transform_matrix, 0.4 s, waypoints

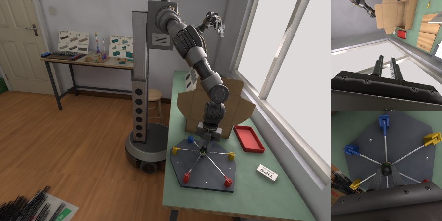R 320 -721 833, 0 1 -100, 93 -36 0, 26. L 495 99 1254, 13 -93 -34, 33 37 -87, 20. Base. Camera 121 -1331 1395, -1 85 -52, 100 5 7
right matrix: 0.358 0.934 0.002 0.320 0.934 -0.358 0.007 -0.721 0.007 -0.001 -1.000 0.833; gripper: 0.026
left matrix: -0.935 0.328 0.135 0.495 -0.004 0.369 -0.930 0.099 -0.355 -0.870 -0.343 1.254; gripper: 0.020
base: 0.000 0.000 0.000

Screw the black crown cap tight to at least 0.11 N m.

right matrix: 0.787 0.617 -0.004 0.320 0.617 -0.787 0.002 -0.721 -0.001 -0.004 -1.000 0.832; gripper: 0.020
left matrix: -0.935 0.328 0.135 0.495 -0.004 0.368 -0.930 0.099 -0.355 -0.870 -0.343 1.254
